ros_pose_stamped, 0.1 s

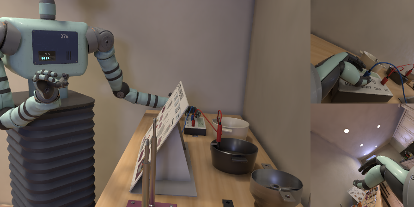R 493 -176 316, 97 21 14, 11 -85 52, 26, tips 13 20 104, 18 59 106, 4 59 105. L 317 583 61, 75 -64 -14, -66 -75 -6, 27, tips 13 -20 104, 18 -59 105, 4 -59 105. Base. Camera 1208 -490 438, -72 66 -23, 67 74 4
right_pose: {position: {x: 0.4926, y: -0.1764, z: 0.3162}, orientation: {x: 0.609, y: 0.247, z: 0.743, w: 0.126}}
right_gripper: {position: 0.0261}
right_thumb: {thumb_x: 0.0127, thumb_y: 0.0200, thumb_z: 0.1044}
right_index: {index_x: 0.0182, index_y: 0.0586, index_z: 0.1057}
right_middle: {middle_x: 0.0036, middle_y: 0.0588, middle_z: 0.1049}
left_pose: {position: {x: 0.3165, y: 0.5831, z: 0.0613}, orientation: {x: 0.700, y: -0.285, z: 0.621, w: 0.207}}
left_gripper: {position: 0.0265}
left_thumb: {thumb_x: 0.0128, thumb_y: -0.0197, thumb_z: 0.1041}
left_index: {index_x: 0.0179, index_y: -0.0586, index_z: 0.1053}
left_middle: {middle_x: 0.0036, middle_y: -0.0590, middle_z: 0.1053}
base: {forward: 0.0000, left: 0.0000, turn_left: 0.000}

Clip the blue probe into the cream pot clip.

right_pose: {position: {x: 0.4923, y: -0.1764, z: 0.3163}, orientation: {x: 0.609, y: 0.247, z: 0.743, w: 0.126}}
right_gripper: {position: 0.0264}
right_thumb: {thumb_x: 0.0126, thumb_y: 0.0201, thumb_z: 0.1044}
right_index: {index_x: 0.0182, index_y: 0.0585, index_z: 0.1057}
right_middle: {middle_x: 0.0036, middle_y: 0.0587, middle_z: 0.1049}
left_pose: {position: {x: 0.2978, y: 0.5895, z: 0.0711}, orientation: {x: 0.730, y: -0.296, z: 0.588, w: 0.183}}
left_gripper: {position: 0.0259}
left_thumb: {thumb_x: 0.0129, thumb_y: -0.0202, thumb_z: 0.1042}
left_index: {index_x: 0.0175, index_y: -0.0587, index_z: 0.1052}
left_middle: {middle_x: 0.0036, middle_y: -0.0592, middle_z: 0.1052}
